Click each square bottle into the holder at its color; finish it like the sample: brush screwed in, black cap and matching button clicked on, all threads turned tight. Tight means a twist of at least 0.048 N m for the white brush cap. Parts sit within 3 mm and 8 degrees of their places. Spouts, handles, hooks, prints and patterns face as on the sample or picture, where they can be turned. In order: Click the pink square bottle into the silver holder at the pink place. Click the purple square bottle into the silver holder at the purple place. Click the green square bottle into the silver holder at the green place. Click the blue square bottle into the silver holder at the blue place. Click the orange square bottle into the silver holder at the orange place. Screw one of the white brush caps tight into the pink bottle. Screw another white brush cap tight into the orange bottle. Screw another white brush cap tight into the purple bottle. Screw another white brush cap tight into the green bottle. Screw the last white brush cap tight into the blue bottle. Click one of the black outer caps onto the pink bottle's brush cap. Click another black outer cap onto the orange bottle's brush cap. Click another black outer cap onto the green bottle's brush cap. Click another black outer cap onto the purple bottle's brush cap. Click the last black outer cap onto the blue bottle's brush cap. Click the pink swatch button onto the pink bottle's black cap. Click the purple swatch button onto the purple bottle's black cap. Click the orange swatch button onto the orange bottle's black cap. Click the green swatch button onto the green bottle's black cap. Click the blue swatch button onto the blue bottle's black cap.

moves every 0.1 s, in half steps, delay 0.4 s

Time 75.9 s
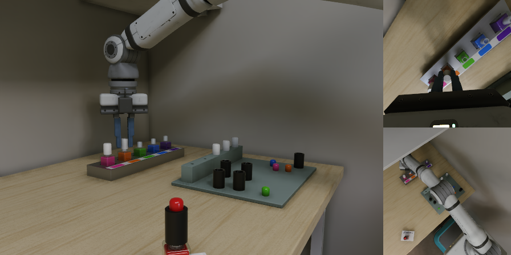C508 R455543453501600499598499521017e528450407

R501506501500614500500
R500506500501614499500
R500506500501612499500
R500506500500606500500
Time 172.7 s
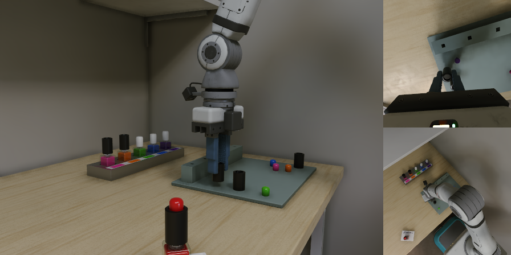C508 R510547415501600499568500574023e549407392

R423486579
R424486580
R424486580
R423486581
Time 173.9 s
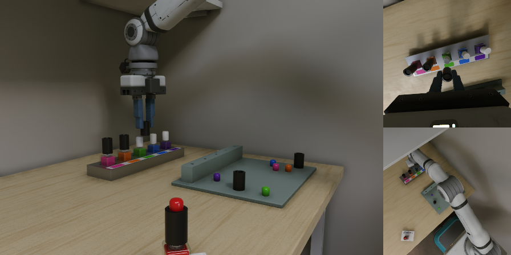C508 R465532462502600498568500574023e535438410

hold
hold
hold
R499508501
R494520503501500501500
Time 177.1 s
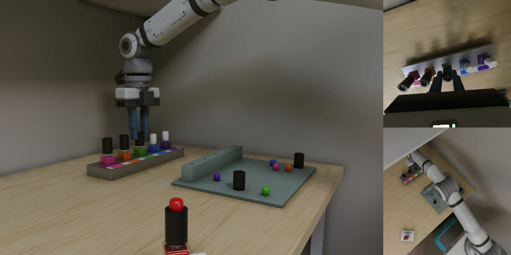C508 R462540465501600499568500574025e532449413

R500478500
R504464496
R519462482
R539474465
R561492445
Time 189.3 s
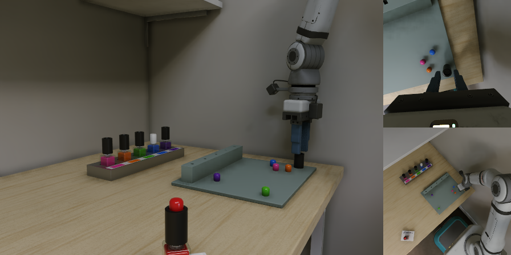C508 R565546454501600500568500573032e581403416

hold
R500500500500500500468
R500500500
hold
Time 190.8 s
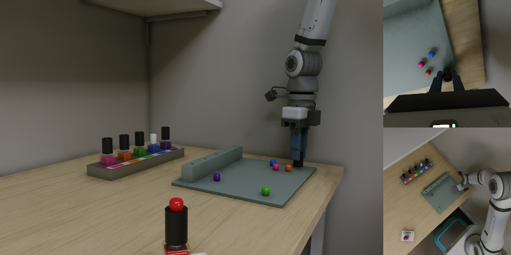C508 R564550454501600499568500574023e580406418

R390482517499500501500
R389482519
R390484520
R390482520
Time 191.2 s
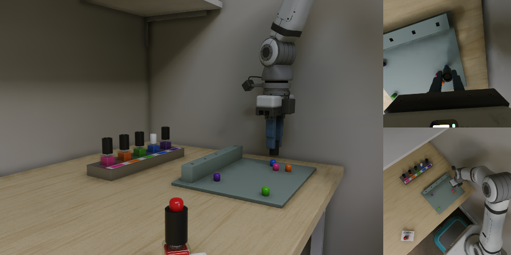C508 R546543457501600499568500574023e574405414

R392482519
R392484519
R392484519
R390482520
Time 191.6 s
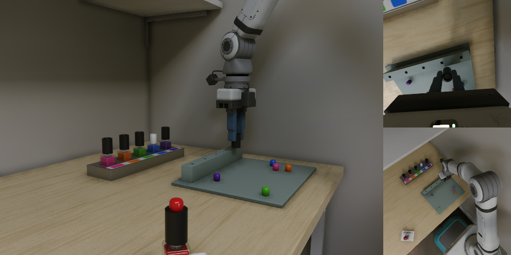C508 R525539461501600499568500574023e563410413

R392482524
R395484530
R402484537
R413486542
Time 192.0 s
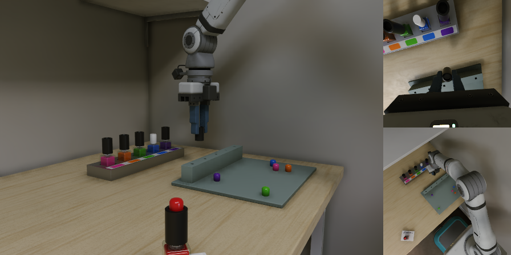C508 R502536465501600499568500574023e552419413

R440492534
R467498521
R486498509
R497498503500500500500
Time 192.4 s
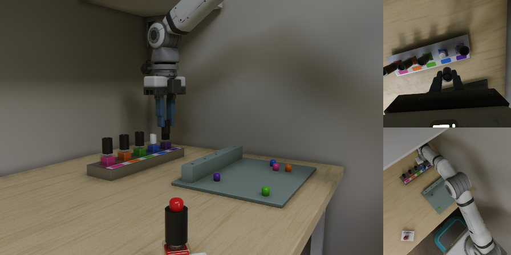C508 R479532471501600499568500574023e542434415

hold
R500500500
hold
R497510503
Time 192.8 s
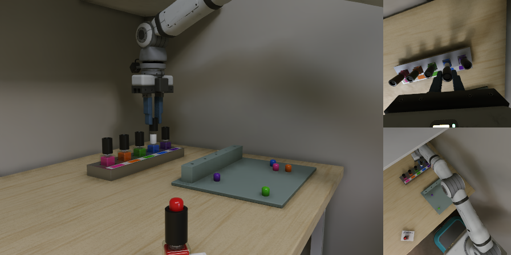C508 R471532476501600499568500574023e537446418

R496520504
R497528503
R499528501501500501500
R500528500
R501530499
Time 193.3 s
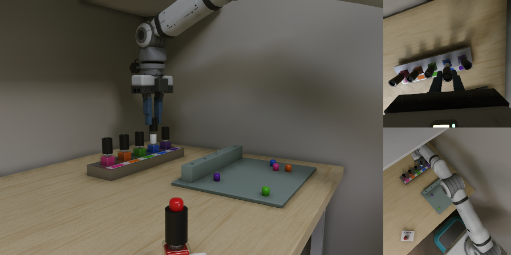C508 R470532477501600499568500574023e537447418

R501530499
R503528497
R501528499
hold
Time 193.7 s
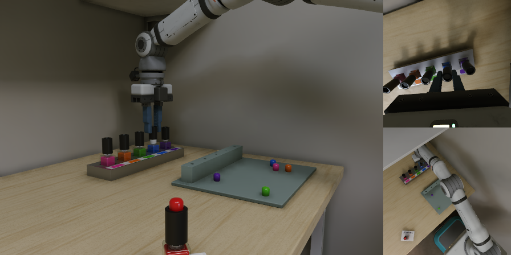C508 R470538477501600499568500574023e536450419

hold
R501520499
R500512500
R500504500
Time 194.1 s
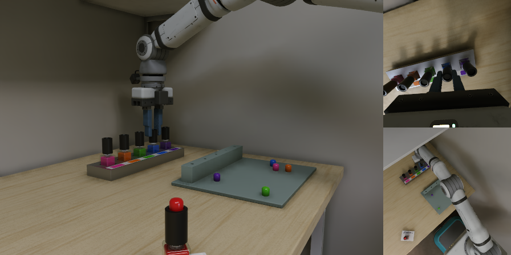C508 R470540477500600500568500574023e536451419

R499498501
R499496501
hold
hold
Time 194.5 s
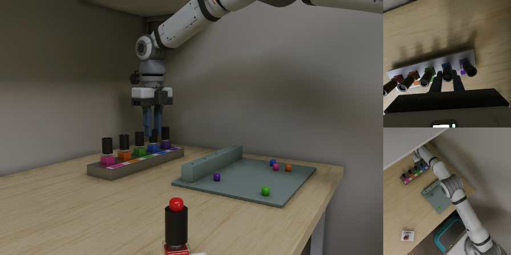C508 R470540477501600499568500574023e536451419

R499496501500500500510
R499496501500500500509
hold
hold
R501490499
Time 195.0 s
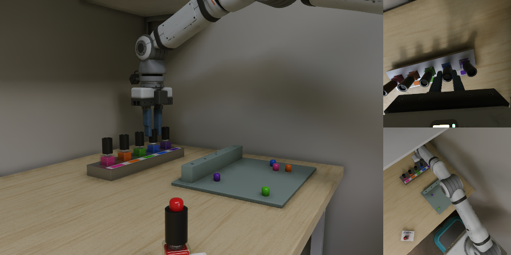C508 R470540477501600499568500574023e536451419

R501476499
R506468497
R517474494
R538488486
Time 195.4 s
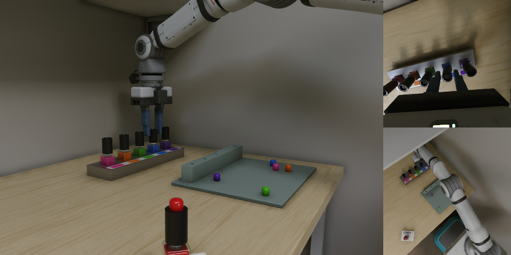C508 R470539477501600499568500574032e536451419

R564502476500502500500
R585512465500502500491
R595518463
R598520463500502500500
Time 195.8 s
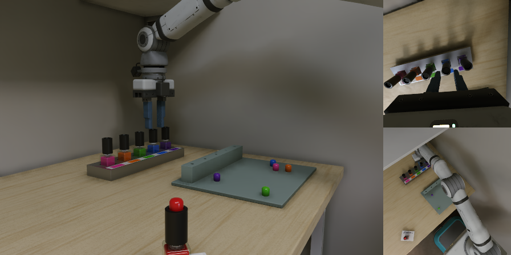C508 R472534476501600499568500574032e537446418

R599522462
R601522460
R599522459
R598520460500502500500
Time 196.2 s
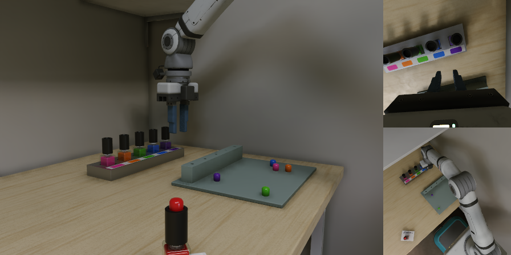C508 R488536470501600499568500573029e545429415

R598520460
R599522462
R598522463499502499500
R595520463
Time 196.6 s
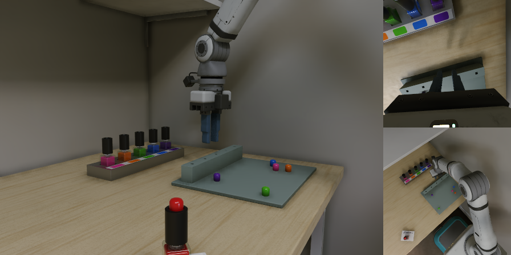C508 R512542461500600500569500572023e555417413

R592520463
R580518468
R556512479501502499500
R531506488
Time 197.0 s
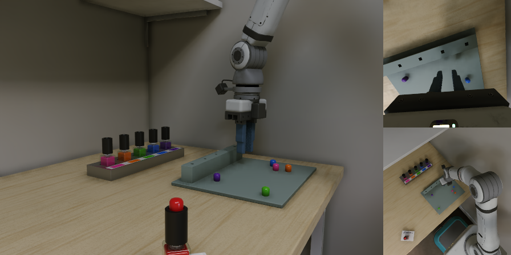C508 R533546452500600499570501571023e563410412

hold
hold
R500500500
hold
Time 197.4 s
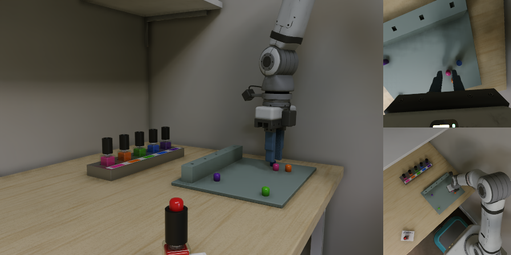C508 R547549447500600500571500571023e570406413

R500504500
R500512500
R500516500500498500500
R501518501
R500514503
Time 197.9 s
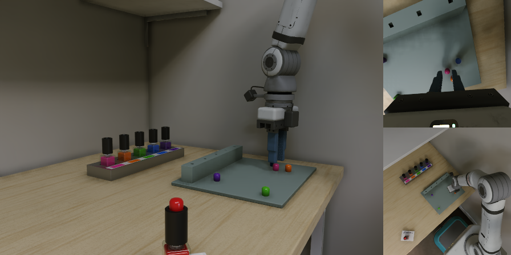C508 R548549446500600500571500571023e570406413

hold
hold
R501500499500500500477
hold
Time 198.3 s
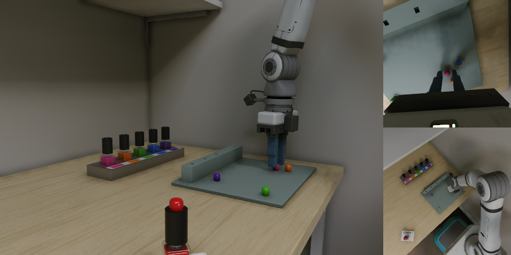C508 R548552446500600500570500571023e569408415

R500500500
hold
hold
hold
hold
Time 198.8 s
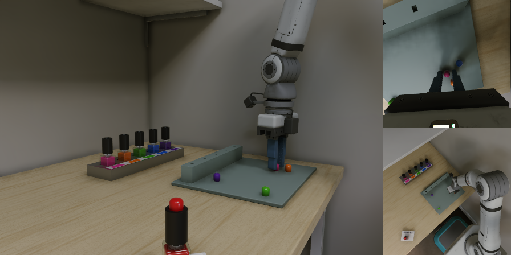C508 R548553446500600500570500571023e569409415

hold
R496488499
R486476498
R459466497
R429466496
R408472496
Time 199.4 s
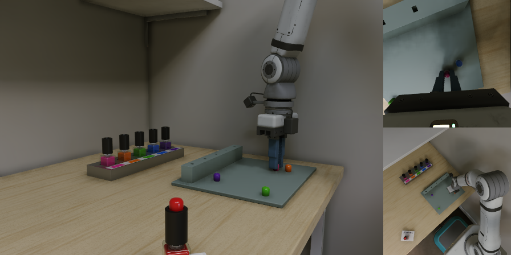C508 R548553446500600500570500571013e568409415

R398476494497500500500
R397480493
R397482493
R398482494
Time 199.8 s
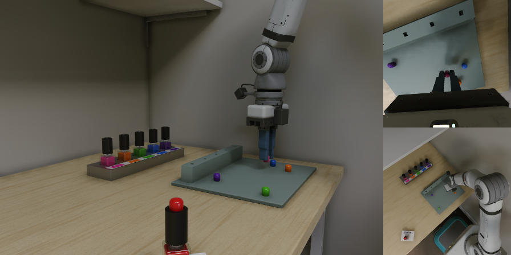C508 R540547446501600500570500571013e566406410

R398480494
R395480494
R395482494
R398482494
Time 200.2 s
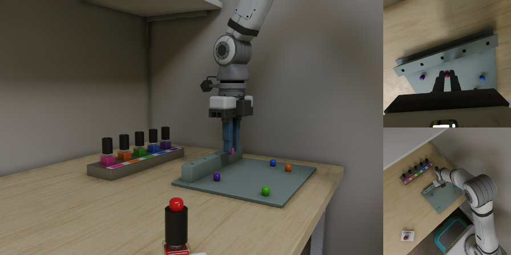C508 R518543445501600499570500571013e557409406

R398482494
R398480494
R397480493
R397482493
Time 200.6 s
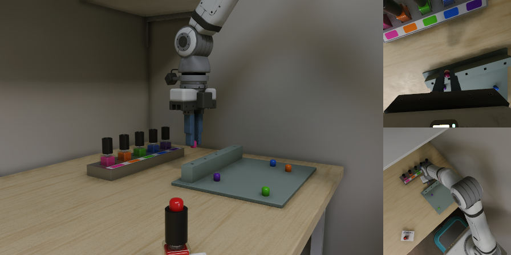C508 R498539444501600499570500571013e547415403

R398482494
R405482496
R415484497
R439492497
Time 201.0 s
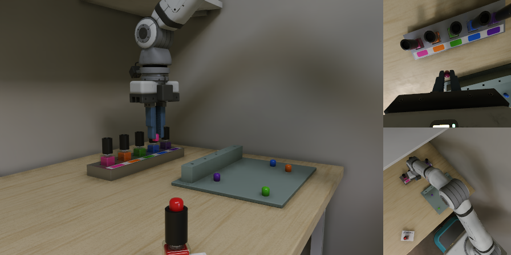C508 R473535442501600499570500571013e538424401

R466498498
R487500499
hold
hold
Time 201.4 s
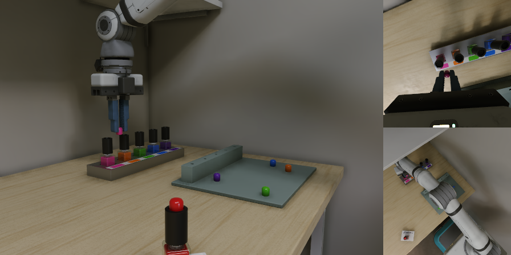C508 R453531441501600499570500571013e528439400

hold
R499508501
R497518503
R497526503501500499500
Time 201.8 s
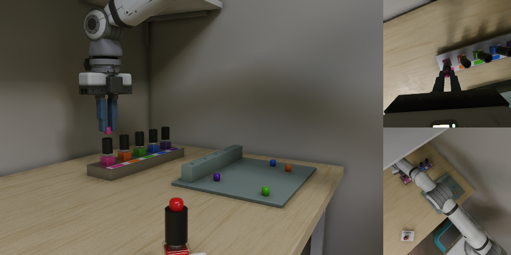C508 R448531441501600499570500571013e526443400

R501526501
R501524499
R504530498
hold
hold
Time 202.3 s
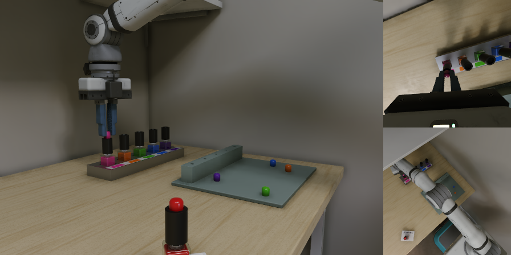C508 R448535442501600499570500571013e525446400

R503528500
hold
R503526500
R503520500
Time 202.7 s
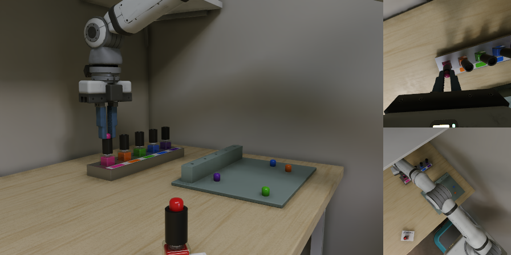C508 R448535442500600500570500571014e525446400

R501512501
R501504501
R500496500
hold
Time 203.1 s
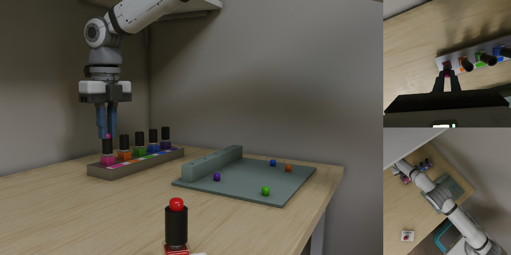C508 R448535442500600500570500571013e525446400

hold
R501496501500500500510
hold
hold
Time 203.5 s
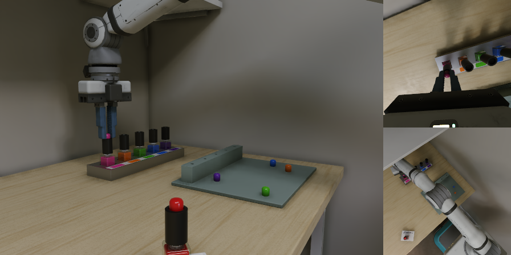C508 R448535442501600499570500571013e525446400

R500496500
R500496500
R501484499
R508472497
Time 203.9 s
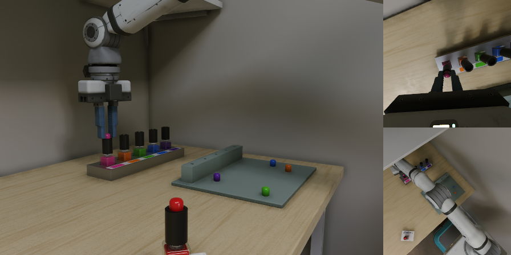C508 R448535442501600499570500571022e525446400

R529468492
R556476484500498500500
R583496479
R600518473500498500500
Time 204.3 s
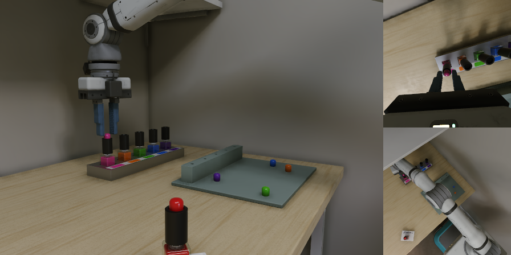C508 R448533442501600499570499571023e525446400

R604530472500496500500
R604534472
R605534473499498499500
R605534473499496499500
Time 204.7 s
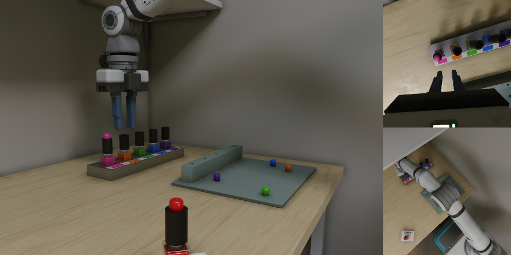C508 R458529439501600500570500572023e532430398

R604534472
R604536472500498500500
R597534473500496500500
R586532476
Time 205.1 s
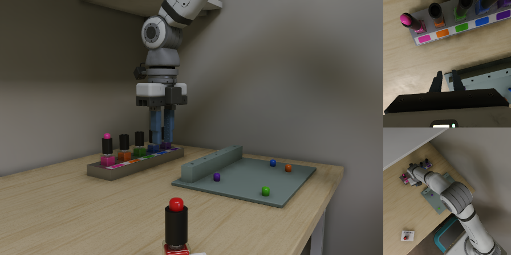C508 R481536433501600499568500573023e541417396

R558530486
R528530494
R510518498
hold
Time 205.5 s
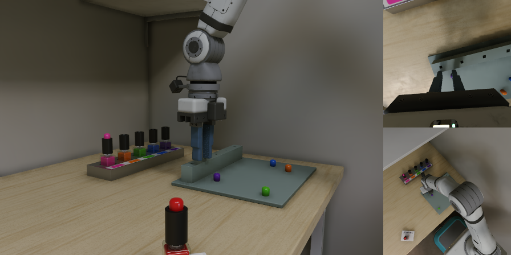C508 R505544426500600499566500575023e548409396

hold
R500500500
hold
R500508500
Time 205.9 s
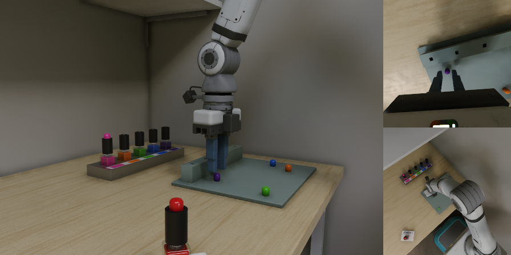C508 R511549425501600499566500575023e549410397

R499516501
R499520501
R500518500
R501510499
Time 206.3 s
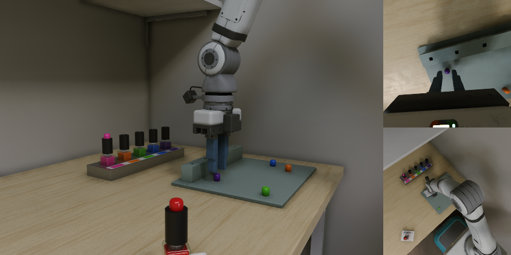C508 R511549425501600499566500575023e549410397

R500504500
hold
R500500500500498500477
hold
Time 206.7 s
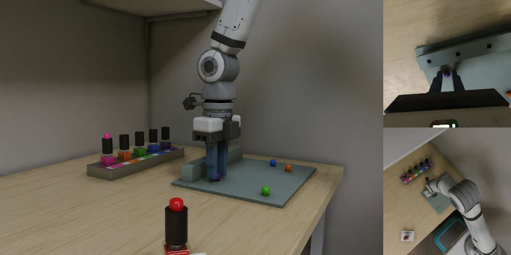C508 R511553425501600499566500575023e547412399

hold
hold
hold
hold
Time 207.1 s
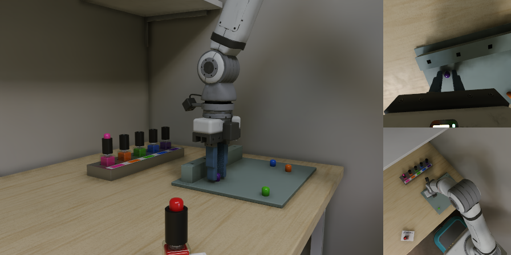C508 R511554425501600499565500576023e547413399

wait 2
R500482500
R500466500
R499456504
R495456514
R480462542
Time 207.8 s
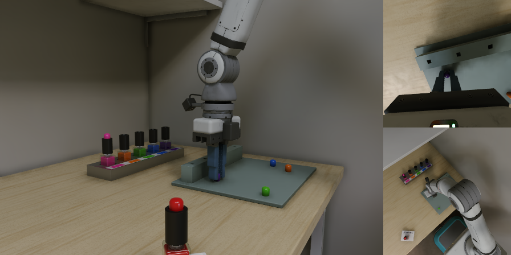C508 R511554425501600499565500576013e547413399

R464472568
R454480586
R452482595
R450480596
